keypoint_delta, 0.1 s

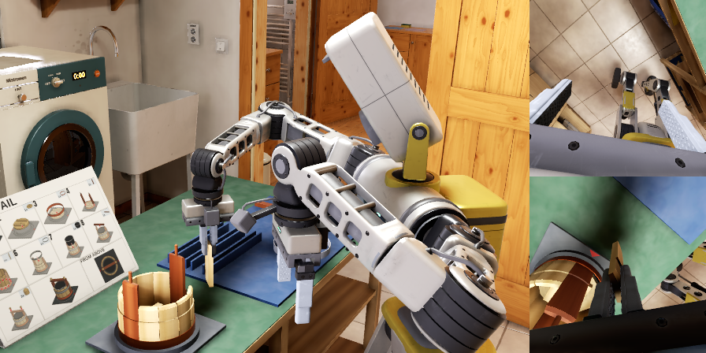R -114 657 1306, 1 100 1, 95 -1 32, 9. L 54 487 827, 0 100 0, -19 0 98, 110. Base. Camera 1638, 1 34 94, 100 -2 0

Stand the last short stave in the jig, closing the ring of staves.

R485500447508500500489500499 L500500500 B500500500
